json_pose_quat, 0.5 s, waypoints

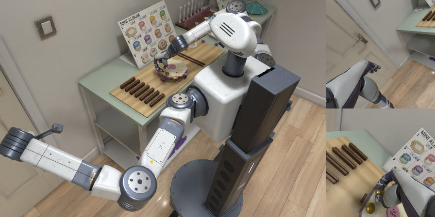R 547 -29 67, 0 0 -100, 92 39 0, 12, tips 13 32 124, 24 57 125, 6 61 126, -10 40 63, -21 40 56. L 228 703 223, 0 0 -100, -100 0 0, 96, tips 15 12 123, 21 -106 124, 4 -106 125, -13 -107 122, -28 -104 102. Base. Camera -375 632 925, 56 -41 -72, -58 -81 1
{"right": {"position": [0.547, -0.029, 0.067], "rotation": [0.002, -0.553, -0.833, 0.000], "gripper": 0.012, "thumb": [0.013, 0.032, 0.124], "index": [0.024, 0.057, 0.125], "middle": [0.006, 0.061, 0.126], "ring": [-0.010, 0.040, 0.063], "little": [-0.021, 0.040, 0.056]}, "left": {"position": [0.228, 0.703, 0.223], "rotation": [0.000, -0.707, 0.707, 0.000], "gripper": 0.096, "thumb": [0.015, 0.012, 0.123], "index": [0.021, -0.106, 0.124], "middle": [0.004, -0.106, 0.125], "ring": [-0.013, -0.107, 0.122], "little": [-0.028, -0.104, 0.102]}, "base": [0.000, 0.000, 0.000]}

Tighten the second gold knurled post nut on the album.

{"right": {"position": [0.548, -0.030, 0.067], "rotation": [0.001, -0.689, -0.725, -0.001], "gripper": 0.000, "thumb": [0.012, 0.030, 0.124], "index": [0.024, 0.057, 0.124], "middle": [0.006, 0.062, 0.126], "ring": [-0.010, 0.040, 0.061], "little": [-0.021, 0.039, 0.056]}, "left": {"position": [0.229, 0.703, 0.223]}}
